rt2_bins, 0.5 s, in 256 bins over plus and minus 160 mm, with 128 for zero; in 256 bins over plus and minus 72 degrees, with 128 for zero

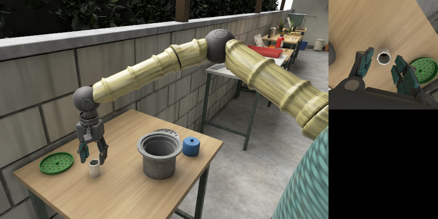R 793 60 88, 0 1 -100, 79 61 0, 58. Camera 162 380 622, 60 -67 -44, -73 -68 4

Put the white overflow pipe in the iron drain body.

0 129 129 104 128 128 127 215
